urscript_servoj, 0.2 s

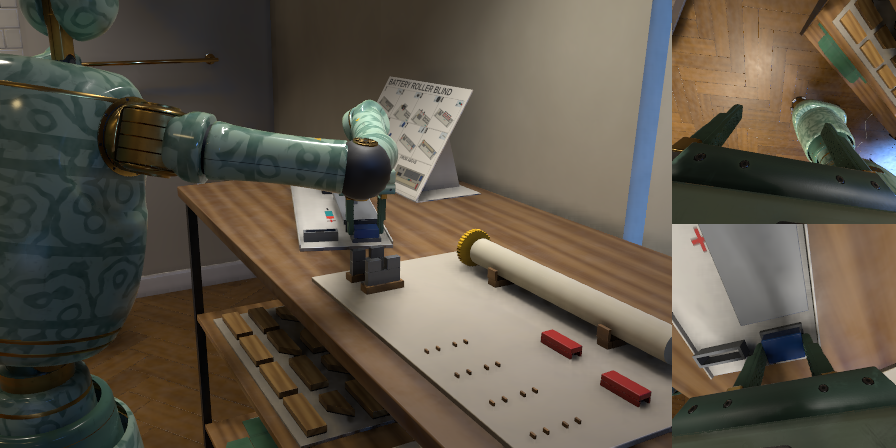R joints 87 59 -71 99 -137 117 -43, 533 -343 32, 0 0 -100, 66 -75 0, 49. L joints 112 90 -81 132 147 -128 89, 362 381 128, 0 0 -100, 0 -100 0, 110. Torso joints 205. Base. Camera -546 -1059 442, 77 56 -30, 59 -81 -1
servoj([1.5204, 1.0368, -1.2314, 1.7313, -2.3994, 2.0482, -0.7528]) # right
rq_move(142) # right
servoj([1.9507, 1.5712, -1.4085, 2.3106, 2.5645, -2.2324, 1.5566]) # left
rq_move(0) # left
set_torso([0.205])
set_base([0.000, 0.000, 0.0000])

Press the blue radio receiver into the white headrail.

servoj([1.5201, 1.0353, -1.2321, 1.7290, -2.3991, 2.0484, -0.7535]) # right
rq_move(107) # right
servoj([1.9492, 1.5710, -1.4099, 2.3103, 2.5613, -2.2299, 1.5546]) # left
